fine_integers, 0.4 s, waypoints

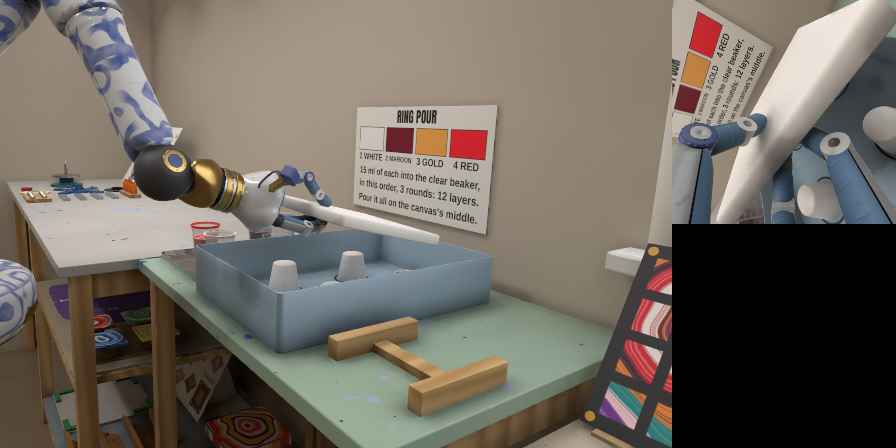R 662 -46 148, 90 31 -31, -29 -10 -95, 8, tips 0 -26 146, 4 2 145, -6 2 145. Base. Camera 470 -830 290, 27 95 -18, 96 -27 4
66250,-4603,14818,-16044,11478,-8339,829,0,-2581,14577,405,223,14505,-560,215,14472,0,0,0

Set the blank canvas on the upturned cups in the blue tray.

66115,-2076,11818,-16031,11506,-8320,2085,0,-56,13333,-2445,-1386,11893,2319,-1294,11939,-25,37,-2
